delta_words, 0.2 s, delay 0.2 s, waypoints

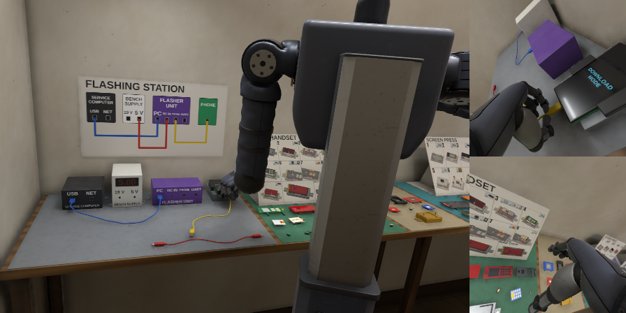R 500 224 1202, 0 100 0, 18 0 98, 96, tips 15 -12 123, 21 106 124, 4 106 125, -13 107 122, -28 104 102. L 17 513 1200, 0 100 2, 95 0 30, 0, tips 15 -38 106, 20 -52 108, 6 -45 63, -10 -42 56, -22 -42 51. Base. Camera 1341, 2 27 96, 100 -8 0

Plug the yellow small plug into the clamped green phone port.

R left 1 down 1 away 3 cw 1 L up 1 away 2 tipaway 1 open 13t502511501i497484500m500502511r500502509l500501505 B500500500
